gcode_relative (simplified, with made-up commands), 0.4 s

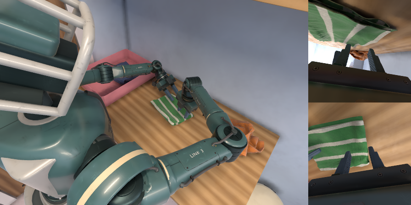R 530 -68 821, 3 10 -99, -24 -97 -10, 45. L 607 45 805, -3 -81 -58, 100 -3 0, 45. Base. Camera 19 -340 1475, 50 47 -72, 70 -72 2

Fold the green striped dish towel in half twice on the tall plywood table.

T1 G91 G1 X1.5 Y-0.3 Z-3.1 A0.1 B0.2 C-1.3 S44.7
